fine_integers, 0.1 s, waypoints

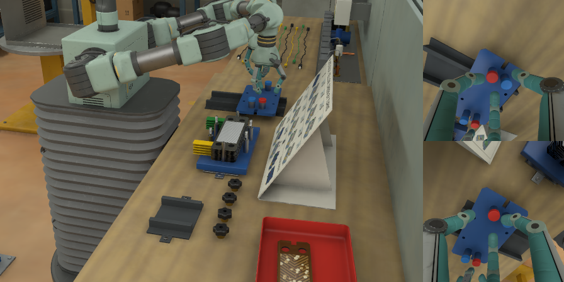R 507 133 106, -1 1 -100, -100 -1 1, 44, tips 0 -43 147, 21 11 146, -21 11 146. L 470 305 103, 0 0 -100, 49 87 0, 44, tips 0 43 146, 22 -12 147, -20 -9 145. Base. Camera 688 -1395 692, -20 87 -46, 97 23 1
50735,13314,10639,-22337,22044,192,4434,0,-4299,14682,2095,1097,14617,-2106,1125,14639,46989,30526,10260,7944,30393,-79,4374,0,4294,14647,2186,-1225,14679,-1980,-866,14544,0,0,0

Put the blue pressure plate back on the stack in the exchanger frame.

50744,13324,10290,-22327,22147,99,4401,0,-4354,14651,2089,1082,14620,-2079,1133,14609,47009,30461,10279,7979,30386,-85,4473,0,4268,14633,2181,-1217,14684,-2021,-910,14525,23,70,-6
